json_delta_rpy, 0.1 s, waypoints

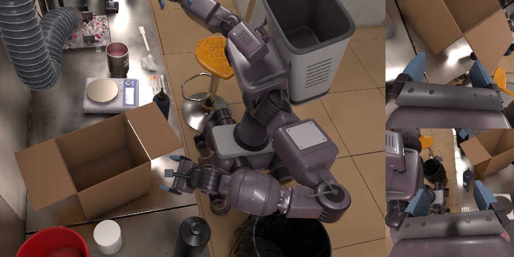R 459 -196 504, -6 86 -50, 100 5 -4, 94. L 571 367 251, 56 -55 -61, -46 -83 33, 94. Camera 729 861 1274, -22 -53 -82, -97 22 12

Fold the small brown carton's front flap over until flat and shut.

{"right": {"position": {"x": 1.4, "y": 0.0, "z": 0.4}, "rotation": {"roll": 0.1, "pitch": 0.3, "yaw": 0.1}}, "left": {"position": {"x": -4.8, "y": -7.4, "z": -19.1}, "rotation": {"roll": 0.2, "pitch": -2.3, "yaw": -4.4}}}
